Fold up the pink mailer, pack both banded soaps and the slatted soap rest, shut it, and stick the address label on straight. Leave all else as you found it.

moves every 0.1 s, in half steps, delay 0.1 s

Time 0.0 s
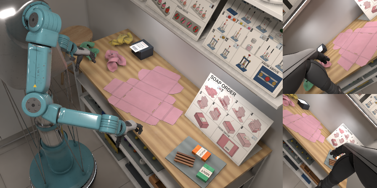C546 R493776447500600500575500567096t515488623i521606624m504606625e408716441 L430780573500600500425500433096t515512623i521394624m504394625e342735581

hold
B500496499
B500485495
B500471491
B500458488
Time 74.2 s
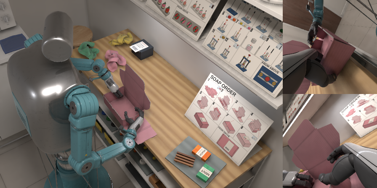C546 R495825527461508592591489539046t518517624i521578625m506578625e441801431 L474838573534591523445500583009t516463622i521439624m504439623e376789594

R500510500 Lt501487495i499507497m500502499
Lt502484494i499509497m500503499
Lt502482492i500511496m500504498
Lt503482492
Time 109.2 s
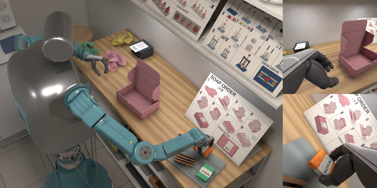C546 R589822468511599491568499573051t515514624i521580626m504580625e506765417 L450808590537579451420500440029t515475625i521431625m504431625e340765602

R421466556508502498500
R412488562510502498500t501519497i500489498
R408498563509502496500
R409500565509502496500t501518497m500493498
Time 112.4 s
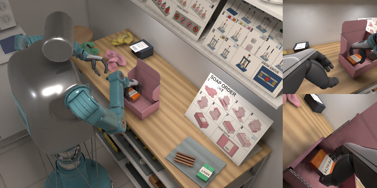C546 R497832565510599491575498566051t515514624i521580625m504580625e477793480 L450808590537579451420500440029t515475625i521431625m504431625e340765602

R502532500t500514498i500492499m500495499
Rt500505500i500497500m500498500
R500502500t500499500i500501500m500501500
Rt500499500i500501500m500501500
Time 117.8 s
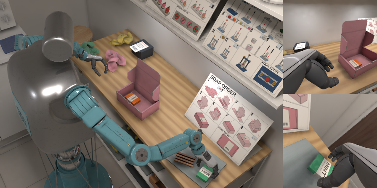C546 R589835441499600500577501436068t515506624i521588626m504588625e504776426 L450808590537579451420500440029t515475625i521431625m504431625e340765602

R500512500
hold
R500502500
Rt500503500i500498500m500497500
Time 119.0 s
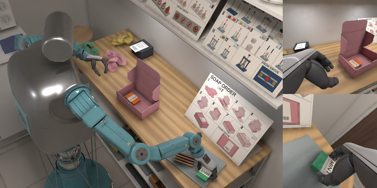C546 R589838440500600500577500437051t515515624i521581625m504581625e503776426 L450808590537579451420500440029t515475625i521431625m504431625e340765602

R500484500
R500466500
R499432502
R493408506500496500500
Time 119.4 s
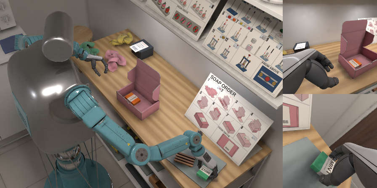C546 R589831441500600500577500436051t516515624i521580625m504580625e504774423 L450808590537579451420500440029t515475625i521431625m504431625e340765602

R475412526500486498500
R452438550501474496500
R438468566501466494500
R431488572501462494500e473500463
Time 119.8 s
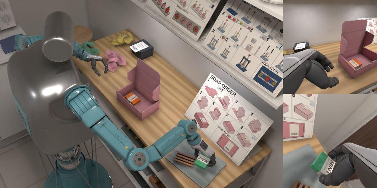C546 R580817450504600500587497450051t516515624i521580625m504580625e500772415 L450808590537579450420500440029t515475625i521431625m504431625e340765602

R430498576501462494500e476500469
R430500576501462494500
R430502576501462494500
R431500574503462493500
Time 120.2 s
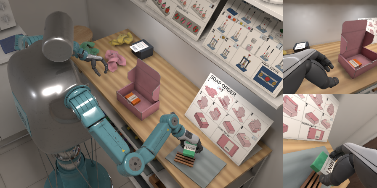C546 R565816466509600502597492476051t516515624i521580625m504580625e495773410 L450808590537579451420500440029t515475625i521431625m504431625e340765602

R429500574503462493500
R429500574501460494500
R431500574501460494500e492508502
R431500574500462492500e495510505
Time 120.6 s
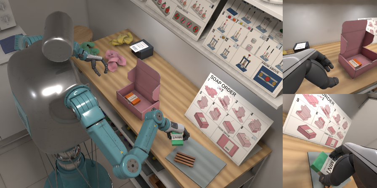C546 R551816482513599505599486505051t516515624i521580625m504580625e492775409 L450808590537579451420500440029t515475625i521431625m504431625e340765602

R431500574500462492500
R431500574501462494500
R431498574501462494500
R431498574501462494500
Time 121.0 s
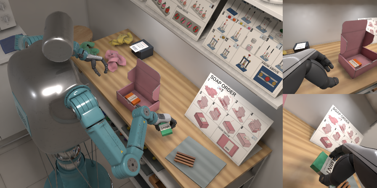C546 R536816498517598509593481532051t516515624i521580625m504580625e491779413 L450808590537579451420500440029t515475625i521431625m504431625e340765602

R431500574503462493500
R431500574503462493500
R430500576501464494500e501522537
R428500579499468494500
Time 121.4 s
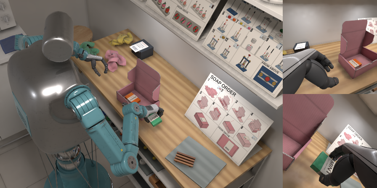C546 R521816514519597515580476556051t516515624i521580625m504580625e490785420 L450808589537579451420500440029t515475625i521431625m504431625e340765602

R429500583500478498500
R430500585499488502500
R435502589497494505500
R450504594496498507500e485530610
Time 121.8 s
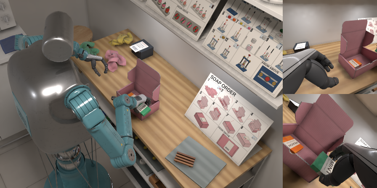C546 R506817532517597515573477565051t516515624i521580625m504580625e486794437 L450808590537579451420500440029t515475625i521431625m504431625e340765602

R495504594489500513500e508506613
R536504584485500516500e527486605
R537502551491500513500
R516500517 L500500500
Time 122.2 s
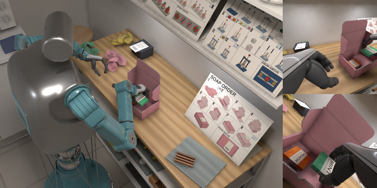C546 R509818548508599507574489566051t516515624i521580625m504580625e489793458 L450808590537579451420500440029t515475625i521431625m504431625e340765602

hold
Rt500520497i499487498m501492499
hold
hold
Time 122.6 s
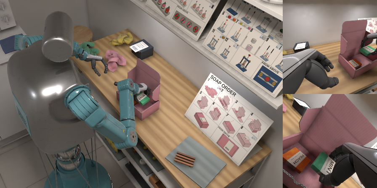C546 R509818548508599507574489566051t515515624i521580625m505580625e489793458 L450808590537579451420500440029t515475625i521431625m504431625e340765602

R505536505495500505500
R511574510488500511500
R511592512489500513500t501519497i499489499m500493499
R508584508494500508500
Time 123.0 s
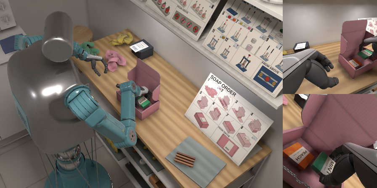C546 R510830550501600501575498566051t515514624i521580625m505580625e488794460 L450808590537579451420500440029t515475625i521431625m504431625e340765602

R502558501
R500530500t501514498i500491499m500494499
R500512502t500505500i500497500m500498500
Rt500499500i500501500m500501500
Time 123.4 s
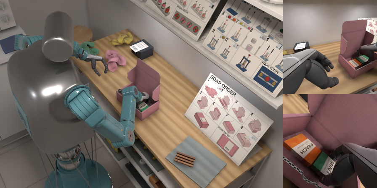C546 R511839550500600500575500566052t515514624i521580625m504581626e486795460 L450808590537579451420500440029t515475625i521431625m504431625e340765602

Rt500499500
Rt500499500i500502500m500502500
Rt500498500i500502500m500503500
Rt500494500i500506500m500506500
Rt500494500m500504500
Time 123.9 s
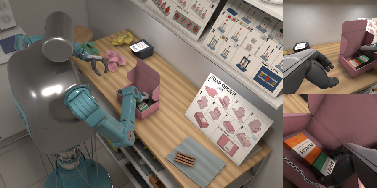C546 R511839550501600500575499566059t515511624i521584626m504584626e486795460 L450808590537579451420500440029t515475625i521431625m504431625e340765602

Rt500496500i500503500
hold
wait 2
R495456495503500497500
R489414490508500492500e514494482
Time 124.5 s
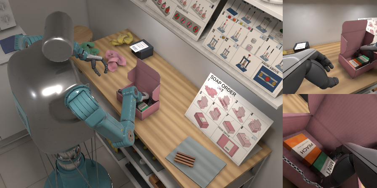C546 R511838550501600500575499566065t515507624i521587625m504587626e486795460 L450808590537579451420500440029t515475625i521431625m504431625e340765602

R479400480511500487500
R470412468513500485500
R464444443515500484500
R469474421514500482500
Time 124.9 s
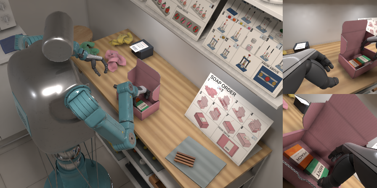C546 R506818545511599510574485566065t515507624i521587626m504587626e487795451 L450808590537579450420500440029t515475625i521431625m504431625e340765602

R503492411509500487500
R541498412505500495500e520468394
R562500415500498500500e534450399
R566502416497496503500m500501500e535440405
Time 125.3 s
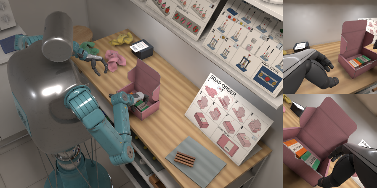C546 R510816527518597517572476565065t515507624i521587626m504587626e489789429 L450808590537579450420500440029t515475625i521431625m504431625e340764602

R566502416492492508500e538428411
R565502419489488513500t501499500i501501500e543416420
R567502418485484516500
R567504418482484519500m500501500
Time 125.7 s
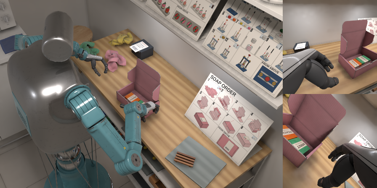C546 R523817509510599511569485571066t515506624i521587626m504587626e498772411 L450808590537579451420500440029t515475625i521431625m504431625e340765602

R565504417482484519500t500499500i500501500
R565502419484484518500
R565502417487482515500
R563504417492482510500
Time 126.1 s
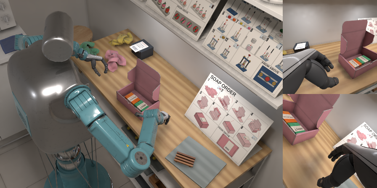C546 R537818491497600499560503580068t515506625i521588626m504588626e502755403 L450808590537579451420500440029t515475625i521431625m504431625e340765602

R560504416499484502500
R560504416501484498500
R560504414503482495500
R562504413505482495500
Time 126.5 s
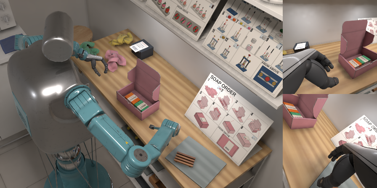C546 R550818473496600497549504587068t515505625i521588626m504588626e501745398 L450808590537579451420500440029t515475625i521431625m504431625e340765602

R562504415505484495500
R557504421503484495500
R534502451503488495500
hold
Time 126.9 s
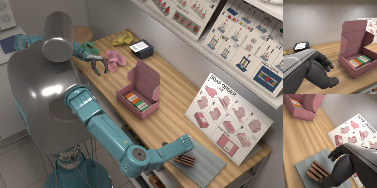C546 R563819456500600500539500592068t515505625i521588626m504588626e501744397 L450808590537579451420500440029t515475625i521431625m504431625e340765602

R500500500
R500500502498500500500
R500500500
hold
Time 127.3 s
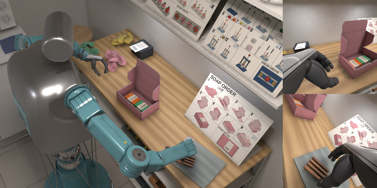C546 R563819456500600500538500592068t515505625i521588626m504588626e501744397 L450808590537579451420500440029t515475625i521431625m504431625e340765602

R500506502
R505532513
R510560524500498500500
R509576522
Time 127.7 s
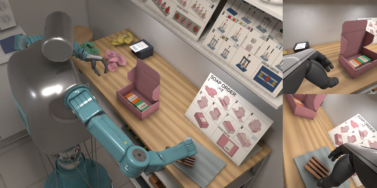C546 R564824457500600500538500593068t515505625i521588626m504588626e501751400 L450808590537579451420500440029t515475625i521431625m504431625e340765602

R506576515
R501556506
R500532502
hold
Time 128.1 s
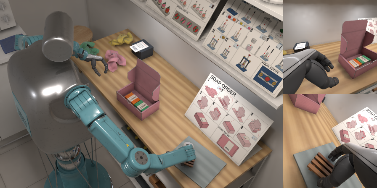C546 R565837460500600500537500593068t515505625i521588626m504588626e502760406 L450808590537579451420500440029t515475625i521431625m504431625e340765602

hold
R500500498
Rt500502500i500498500m500497500
Rt500508500i500492500m500492500
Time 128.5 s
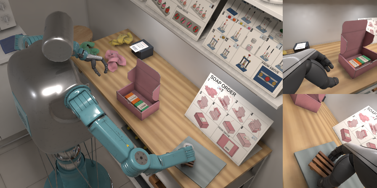C546 R565838460500600500537500593068t515505625i521588626m504588626e502761406 L450808590537579451420500440029t515475625i521431625m504431625e340765602

Rt500501500i500499500m500500499
Rt500506500i500497500m500499499
Rt500501500i500498500m500497500
Rt500504500i500496500
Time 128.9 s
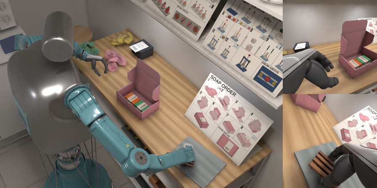C546 R565838460500600500537500593060t515510625i521584626m504585625e502760406 L450808590537579451420500440029t515475625i521431625m504431625e340765602

Rt500504500i500495500
Rt500499500i500495500m499500500
Rt500504500i500498500m500498500
Rt500511499i500495499m500496499
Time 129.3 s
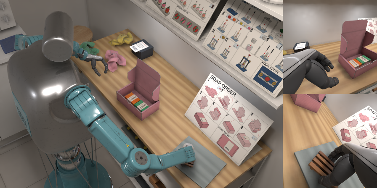C546 R565838460500600500537500593055t515511625i521581626m504581626e502760406 L450808590537579451420500440029t515475625i521431625m504431625e340765602

Rt501518498i499492499m500494499
Rm500495499
R500498500t501517498i499489499m500493499
R500484500i500489499
R500466500
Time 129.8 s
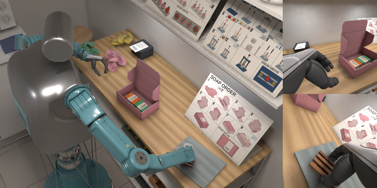C546 R565837460500600500537500593053t515513624i521580625m504581625e502760405 L450808590537579451420500440029t515475625i521431625m504431625e340765602

R500436502
R497412507
R479416525499504502500
R461436550497508505500
